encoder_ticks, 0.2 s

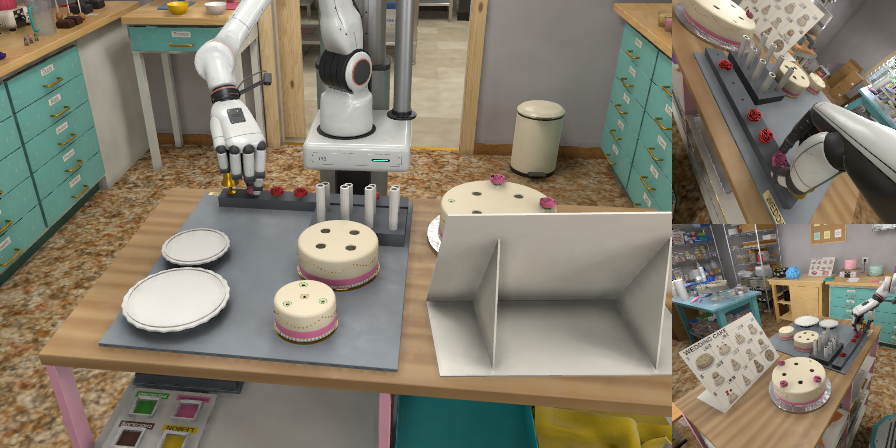R joints 38 7 124 36 54 -117, 495 -171 57, 0 1 -100, 87 50 0, 12, tips 21 42 177, 21 90 178, 9 62 98, -14 57 88, -30 57 79. Torso joints 460. Base. Camera 1763 181 694, -86 -11 -50, -12 99 -2
2480,2129,3454,2460,2664,713,12,21,42,177,21,90,178,9,62,98,-14,57,88,-30,57,79,460,0,0,2048

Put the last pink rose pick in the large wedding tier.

2480,2129,3455,2459,2664,713,0,22,52,174,23,80,176,9,62,94,-14,58,84,-30,58,76,460,0,0,2048
